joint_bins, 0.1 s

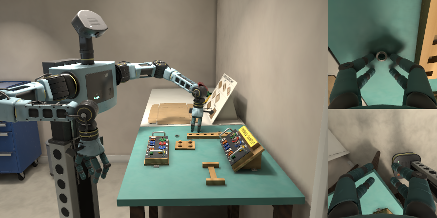R joints 104 93 -109 122 87 -86 -145, 363 -390 112, 0 0 -100, -99 11 0, 38, tips 18 -27 131, 19 27 131, -19 26 131, -19 -26 131. L joints 93 72 -115 88 -85 72 -62, 435 437 17, -9 -2 -100, 25 -97 0, 33, tips 19 24 131, 19 -25 131, -19 -24 131, -19 24 131. Torso joints 722. Base. Camera 951 -1045 561, -42 87 -26, 90 43 -3

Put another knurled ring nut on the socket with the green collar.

128 128 128 128 128 128 128 86 128 128 128 128 128 128 128 128 128 128 128 128 128 128 128 127 128 129 127 60 129 124 128 128 131 128 128 133 128 128 124 128 128 128 128 128
